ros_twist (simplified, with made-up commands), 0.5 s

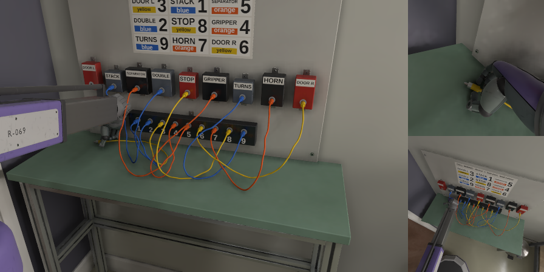R 736 430 796, -30 24 -92, 73 68 -6, 6, tips 17 29 104, 18 65 104, 6 36 87, -9 32 79, -18 32 70. Base. Camera -23 -525 1367, 76 49 -42, 53 -85 -1

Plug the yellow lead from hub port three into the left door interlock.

twist: {linear: {x: 0.000, y: 0.000, z: 0.000}, angular: {x: 0.00, y: 0.00, z: 0.00}}
gripper: {position: 0.000}
thumb: {thumb_x: 0.000, thumb_y: 0.011, thumb_z: 0.000}
index: {index_x: 0.001, index_y: -0.010, index_z: 0.000}
middle: {middle_x: 0.000, middle_y: 0.000, middle_z: 0.000}
ring: {ring_x: 0.000, ring_y: 0.000, ring_z: 0.000}
little: {little_x: 0.000, little_y: 0.000, little_z: 0.000}
cmd_vel: {linear: {x: 0.000, y: 0.000}, angular: {z: 0.000}}
